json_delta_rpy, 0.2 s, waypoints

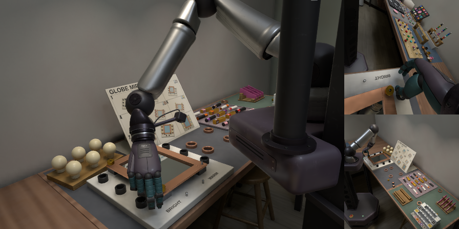R 109 381 64, 0 0 -100, -99 13 0, 37, tips 14 23 124, 24 74 125, 6 74 125, -10 40 66, -21 39 60. Base. Camera -401 446 436, 93 -22 -31, -25 -97 -6

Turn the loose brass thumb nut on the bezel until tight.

{"arm": {"position": {"x": 29.9, "y": -11.2, "z": 0.3}, "rotation": {"roll": 0.1, "pitch": 0.1, "yaw": 0.0}, "grip": 0.41, "thumb": {"thumb_x": 1.0, "thumb_y": -3.0, "thumb_z": 1.0}, "index": {"index_x": -0.2, "index_y": -0.2, "index_z": 0.0}, "middle": {"middle_x": 0.0, "middle_y": 0.8, "middle_z": -0.3}, "ring": {"ring_x": 0.0, "ring_y": 0.0, "ring_z": 0.1}, "little": {"little_x": 0.3, "little_y": 0.0, "little_z": 0.1}}, "base": {"forward": 0.1, "left": 0.1, "turn_left": 0.0}}
